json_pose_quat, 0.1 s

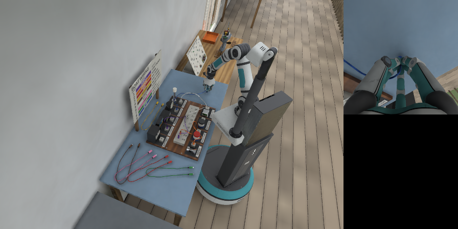R 540 -42 846, 4 -3 -100, -85 -52 -1, 3, tips 0 -9 146, 8 -3 147, 6 7 147, -6 8 146, -10 -3 147. Base. Camera -575 1032 2196, 56 -35 -76, -49 -87 4
{"arm": {"position": [0.540, -0.042, 0.846], "rotation": [0.005, 0.872, -0.490, 0.024], "gripper": 0.003, "thumb": [0.000, -0.009, 0.146], "index": [0.008, -0.003, 0.147], "middle": [0.006, 0.007, 0.147], "ring": [-0.006, 0.008, 0.146], "little": [-0.010, -0.003, 0.147]}, "base": [0.000, 0.000, 0.000]}

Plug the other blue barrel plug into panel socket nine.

{"arm": {"position": [0.540, -0.043, 0.844], "rotation": [0.006, 0.871, -0.490, 0.023], "gripper": 0.000, "thumb": [0.000, -0.001, 0.142], "index": [-0.004, 0.001, 0.139], "middle": [-0.001, -0.003, 0.140], "ring": [0.001, -0.001, 0.140], "little": [0.002, 0.001, 0.140]}}
